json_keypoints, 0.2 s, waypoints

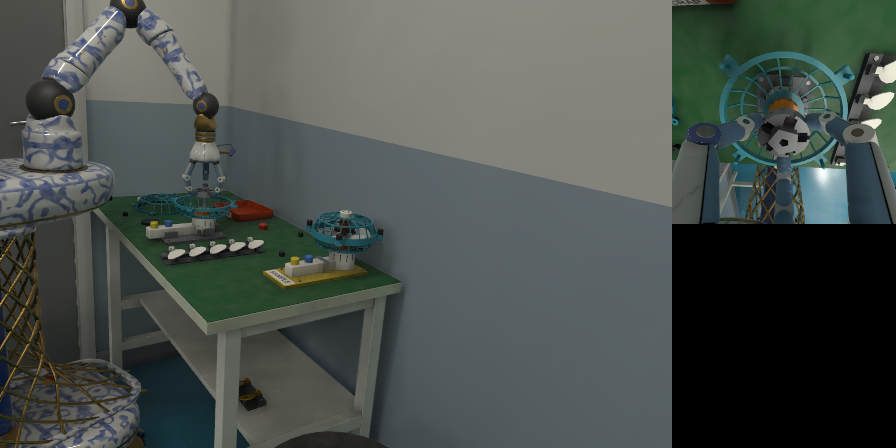R 407 -191 143, 0 0 -100, -71 -70 0, 54, tips 0 -35 146, 30 18 146, -31 18 146. Base. Camera -667 -1376 509, 81 53 -27, 57 -82 9
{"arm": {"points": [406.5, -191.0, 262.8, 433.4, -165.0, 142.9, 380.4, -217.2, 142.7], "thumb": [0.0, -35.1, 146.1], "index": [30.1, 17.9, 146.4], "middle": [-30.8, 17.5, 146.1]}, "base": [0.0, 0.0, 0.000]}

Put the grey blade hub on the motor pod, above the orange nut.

{"arm": {"points": [406.9, -190.6, 253.7, 428.3, -169.7, 133.6, 385.7, -212.5, 133.7], "thumb": [0.0, -27.3, 144.1], "index": [20.0, 11.5, 143.5], "middle": [-20.2, 12.0, 143.1]}, "base": [-0.4, -0.7, 0.000]}
